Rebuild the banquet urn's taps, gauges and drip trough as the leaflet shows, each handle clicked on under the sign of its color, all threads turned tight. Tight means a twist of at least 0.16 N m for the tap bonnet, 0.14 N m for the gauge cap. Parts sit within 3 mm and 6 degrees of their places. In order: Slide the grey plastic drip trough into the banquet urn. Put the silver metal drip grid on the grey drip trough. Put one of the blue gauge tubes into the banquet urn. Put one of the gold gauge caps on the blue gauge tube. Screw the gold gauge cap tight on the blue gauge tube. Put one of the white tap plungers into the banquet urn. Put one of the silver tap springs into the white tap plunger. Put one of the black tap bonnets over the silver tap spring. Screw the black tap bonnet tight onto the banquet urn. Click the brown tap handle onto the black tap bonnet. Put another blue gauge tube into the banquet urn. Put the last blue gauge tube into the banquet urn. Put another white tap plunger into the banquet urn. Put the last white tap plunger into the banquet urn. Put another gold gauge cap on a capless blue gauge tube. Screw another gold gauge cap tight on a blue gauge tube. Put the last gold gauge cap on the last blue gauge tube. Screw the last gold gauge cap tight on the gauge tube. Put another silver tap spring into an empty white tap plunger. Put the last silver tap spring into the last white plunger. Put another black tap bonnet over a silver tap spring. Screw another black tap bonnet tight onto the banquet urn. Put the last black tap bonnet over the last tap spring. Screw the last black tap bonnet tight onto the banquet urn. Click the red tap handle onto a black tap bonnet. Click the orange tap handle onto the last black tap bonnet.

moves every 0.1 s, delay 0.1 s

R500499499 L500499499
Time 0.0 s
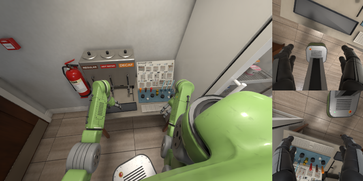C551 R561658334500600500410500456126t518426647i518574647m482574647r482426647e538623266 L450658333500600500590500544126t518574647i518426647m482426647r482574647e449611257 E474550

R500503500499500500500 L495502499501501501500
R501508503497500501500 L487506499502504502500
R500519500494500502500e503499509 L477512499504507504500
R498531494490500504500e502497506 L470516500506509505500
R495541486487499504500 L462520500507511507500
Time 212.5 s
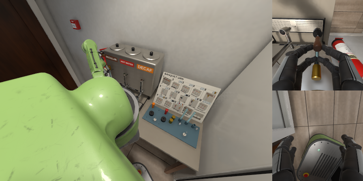C546 R571765203506599486449491415126t518426647i518574647m482574647r482426647e531639189 L430621419513596523413500550018t518516646i518482646m482493643r482505643e452587338 E558546

L500511499
L501511499
L501509499
L500506499
L500505499
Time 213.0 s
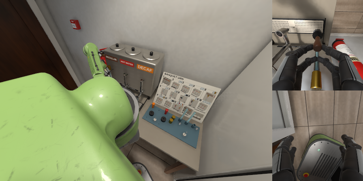C546 R571765203506599486449491415126t518426647i518574647m482574647r482426647e531639189 L430627419513596523413500550018t518516646i518482646m482493643r482505643e453590338 E558546

L500505499
L500503499
L500501498
hold
hold
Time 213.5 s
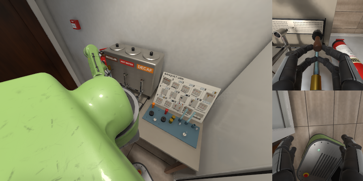C546 R571765203506599486449491415126t518426647i518574647m482574647r482426647e531639189 L430629419513596523413500550018t518516646i518482646m482493643r482505643e453591338 E558546

hold
hold
L501499499
hold
L501499498
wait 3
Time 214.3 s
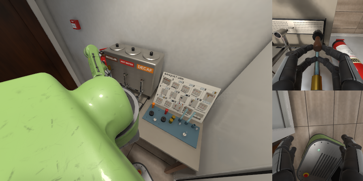C546 R571765203506599486449491415126t518426647i518574647m482574647r482426647e531639189 L430629419513596523413500549018t518516646i518482646m482493643r482505643e453592337 E558546

L500502499
L500506499
L500508498
L500506499
L501506499
L501508499t500487496i500519493m500507497r500493497
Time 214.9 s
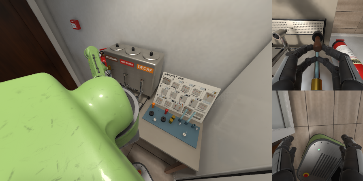C546 R570765203506599486449491415126t518426647i518574647m482574647r482426647e531639189 L430631419513596523413500550018t518516646i518482646m482493643r482505643e453593337 E558546

L500511499t500486495i500520492m500508496r500492496
L500513499m500509496r500491496e500511498
L500514499
L501514499m500508496r500492496
L501511499i500520493m500509496r500491496
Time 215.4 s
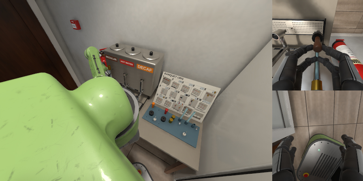C546 R570765204506599486449491415126t518426647i518574647m482574647r482426647e530639190 L430631420512596524413499549018t518516646i518482645m482493643r482505643e453594339 E558546

L501507499
L500504500t500485494i500521492m500510495r500490495
L500500500
L501497499
L501495498
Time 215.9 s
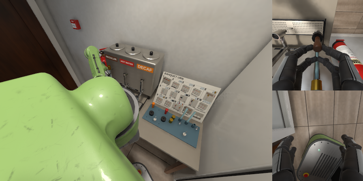C546 R570765203506599486449491415126t518426647i518574647m482574647r482426647e530639189 L430631419513596523413500550018t518516646i518482646m482493643r482505643e453593338 E558546

L501495498
L500496498501500500500
Li500521492m500509496r500491496
hold
L500497499t500489496i500516494m500506497r500494497
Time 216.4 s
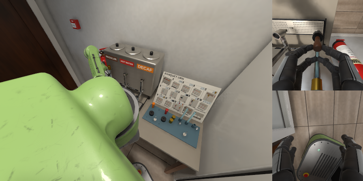C546 R571765203506599486449491415126t518426647i518574647m482574647r482426647e531639188 L430630419513596524413500549018t518516646i518482646m482493643r482505643e453593337 E558546

Lt500496499i500506498m500502499r500498499
Lt500501500i500499500m500499500r500501500
Lm500499500r500501500
Lt500501500i500498500m500498500r500502500
Lt500502500i500498500m500498500r500502500
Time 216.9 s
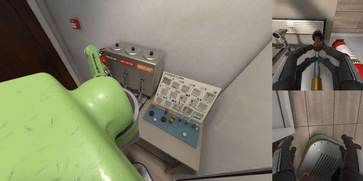C546 R571765203506599486449491415126t518426647i518574647m482574647r482426647e531639188 L430630419513596524413500549022t518518647i518480647m482492643r482506643e453593337 E558546

Lt500506500i500494500m500492501r500508501
Lm500489502r500513502
Li500497500m500489503r500513503
Li500501500m500492502r500510502
L500498499m500495501
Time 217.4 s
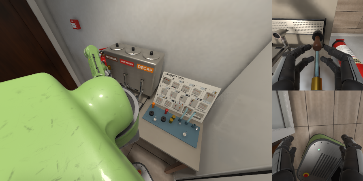C546 R571765203506599486449491415126t518426647i518574647m482574647r482426647e531639188 L430630419513596524413500549033t518524647i518475647m482482645r482518645e453593337 E558546

L500490499i500501500
L502482497
L510478490504499500500
L520480481507498499500t500498500i500502500m500501501r500499501
L531484474511499497500t500495499i500505499m500504499r500495499
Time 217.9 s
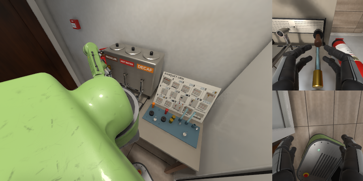C546 R571765203506599486449491415126t518426647i518574647m482574647r482426647e531639188 L432624418513596526413499549032t518524647i518476647m482477646r482523646e454591336 E558546

L540488471513501494500t500498500i500502500m500501500r500499500
L546491471514503492500
L549491474514504492500
L549491476512504492500i500499500
L549491476510505492500
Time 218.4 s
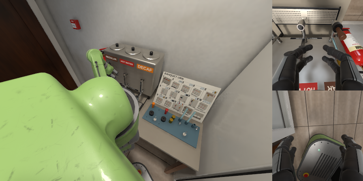C546 R570765203506599486449491415126t518426647i518574647m482574647r482426647e530639189 L452617406521586547413494549027t518522647i518479647m482478646r482521646e464606317 E558546

L549490477509505493500
L550490477507506494500
L550489477506506495500
L549488478504506495500
L549488478503507496500
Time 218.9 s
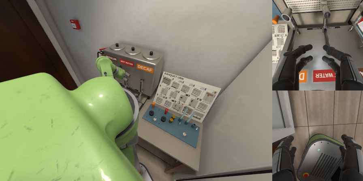C546 R570765203506599486449491415126t518426647i518574647m482574647r482426647e530639189 L478612395533575558417494555028t518522647i518478646m482478646r482522646e474614301 E558546

L550489479502508497500
L551492479501508497500
L552495480500508497500
L552499482499509498500
L551504483499509499500
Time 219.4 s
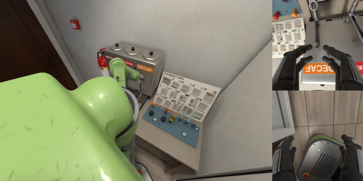C546 R570765203506599486449491415126t518426647i518574647m482574647r482426647e530639189 L504607384543571556424496564028t518522647i518478646m482478646r482522646e481616293 E558546

L551510484498509499500
L550515484497509499500
L548519485497509499500
L547521485498509499500
L547523485498508499500
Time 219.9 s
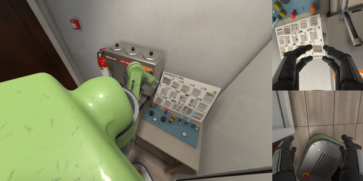C546 R570765203506599486449491415126t518426647i518574647m482574647r482426647e530639189 L530613377552572546434499575028t518522647i518478646m482478646r482522646e485619291 E558546

L546523486498508499500
L546523486499508499500
L546524485500508499500
L544523486501507498500
L540522487501505498500
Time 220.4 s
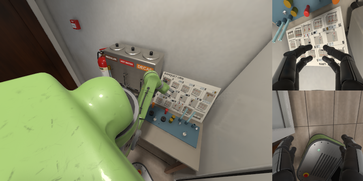C546 R570765203506599486449491415126t518426647i518574647m482574647r482426647e530639189 L555626369558573537446501584028t518522647i518478646m482478646r482522646e489624290 E558546

L534518489502504498500
L527515491
L519510493
L512506495501500499500
L506502497
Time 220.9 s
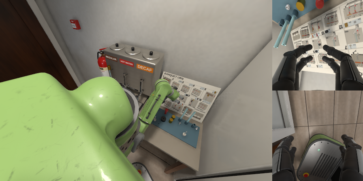C546 R570765203506599486449491415126t518426647i518574647m482574647r482426647e530639189 L572635364561571534451501587028t518522647i518478646m482478646r482522646e492627289 E558546

Le503506503
hold
hold
B499499500
B492495501
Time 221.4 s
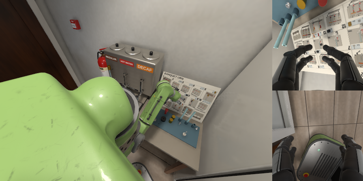C546 R570765203506599486449491415126t518426647i518574647m482574647r482426647e530639189 L574635364562570535451500587028t518522647i518478646m482478646r482522646e493629289 E558546

B480486503
B468478505
L496495494501500500500 B463474506
B466476505
L500500499 B477484503
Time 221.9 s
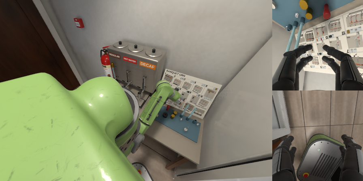C546 R570765203506599486449491415126t518426647i518574647m482574647r482426647e529639187 L573635363562570535451500587028t518522647i518478646m482478646r482522646e492629287 E558546

hold
hold
hold
hold
hold
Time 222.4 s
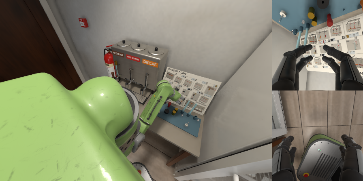C546 R570765203506599486449491415126t518426647i518574647m482574647r482426647e530639188 L574636364562571535451500587028t518522647i518478646m482478646r482522646e492628288 E558546

hold
hold
hold
hold
hold
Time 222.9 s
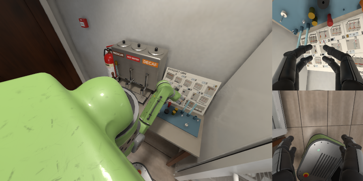C546 R570765204506599486449491415126t518426647i518574647m482574647r482426647e530639190 L574635364562570535451500587028t518522647i518478646m482478646r482522646e493629290 E558546

L507499496
L515499492
L523499490
L527499489
L527500489
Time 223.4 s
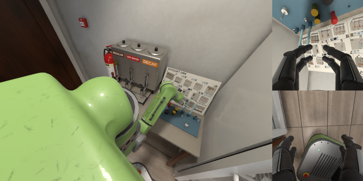C546 R570765203506599486449491415126t518426647i518574647m482574647r482426647e530639189 L580636362562570535451500587028t518522647i518478646m482478646r482522646e495628290 E558546

L524500490
L518499492500500500500
L512499495
L506499497
hold
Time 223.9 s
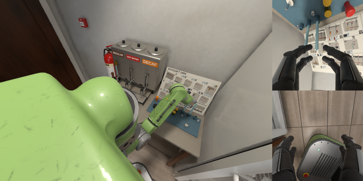C546 R570765203506599486449491415126t518426647i518574647m482574647r482426647e530639189 L591636357561571535450500587028t518522647i518478646m482478646r482522646e500627291 E558546

hold
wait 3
L498499499
hold
L498499500
hold
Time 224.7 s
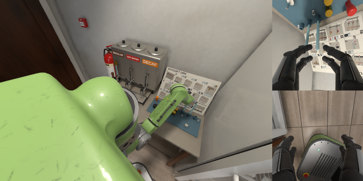C546 R570765203506599486449491415126t518426647i518574647m482574647r482426647e530639189 L591636357561571535451500587028t518522647i518478646m482478646r482522646e500627291 E558546

hold
L500506499t500498499i500502500m500502500r500498500
L500513498t500496499i500504499m500504499r500496499
L500517498t500499500i500502500m500501500r500498500
L500517499t500498499i500504499m500503499r500497499
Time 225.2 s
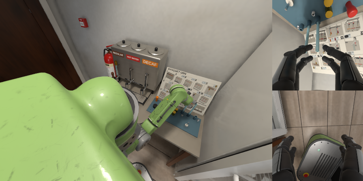C546 R570765203506599486449491415126t518426647i518574647m482574647r482426647e530639189 L591638357561571535451500587024t518520646i518479646m482480646r482520646e500628291 E558546

L499514500t500501501i500499501m500499501r500501501
L499510499
L499504499t500501501m500499501
hold
hold
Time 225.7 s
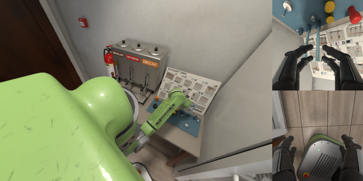C546 R570765203506599486449491415126t518426647i518574647m482574647r482426647e530639189 L591645357562571535451500587024t518520647i518480647m482480647r482520647e498630289 E558546

Lt500496500i500504500m500503500r500497500
Lt500494500i500506500m500505500r500494500
Lt500494500m500505500
Lt500494500i500506500m500505500r500494500
Lt500494500i500506500m500505500r500494500
Lt500494500i500506500m500505500r500494500
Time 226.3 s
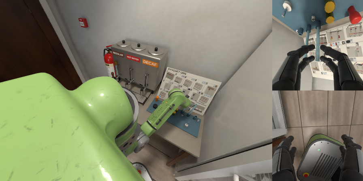C546 R570765203506599486449491415126t518426647i518574647m482574647r482426647e530639189 L591645357561571535451500587011t518513647i518486647m482485647r482514647e498630289 E558546

Lt500494500i500506500m500506500r500494500
Lt500495499i500506499m500501499r500499499
L499498499t500498498i500504498m500505497r500494497
L499491499t500495496i500509495m500512494r500488494
L500483500t500498498i500504497m500507497r500492497
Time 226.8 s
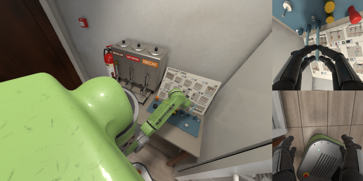C546 R570765203506599486449491415126t518426647i518574647m482574647r482426647e530639189 L591645357561571535451500587000t518506647i518493647m482487647r482512647e498630289 E558546

L500475500m500507498
L499472499i500503499
L499474499
L499481499
L499490500
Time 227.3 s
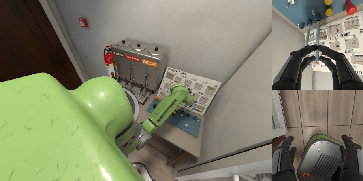C546 R570765203506599486449491415126t518426647i518574647m482574647r482426647e530639189 L591633357562570535451500587000t518506646i518493646m482487647r482511647e501626291 E558546

hold
hold
hold
L492495502
L484491506
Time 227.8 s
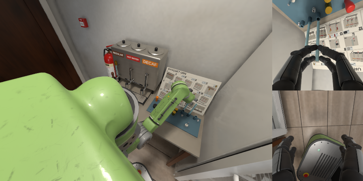C546 R570765203506599486449491415126t518426647i518574647m482574647r482426647e530639189 L591631357561571535451500587000t518506646i518493646m482487647r482511647e502625292 E558546

L475487510500498500500
L469484513500496500500
L462480517500495500500
L458478519500494500500
L456477519500494500500
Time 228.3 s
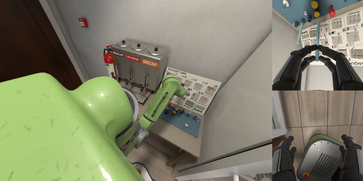C546 R570765203506599486449491415126t518426647i518574647m482574647r482426647e530639189 L576623364560570538446500584000t518506646i518493646m482487647r482511647e497624292 E558546

L456477520501493500500
L456477520501493500500
L455477520501493500500
L455477520501493500500
L456478520501493500500
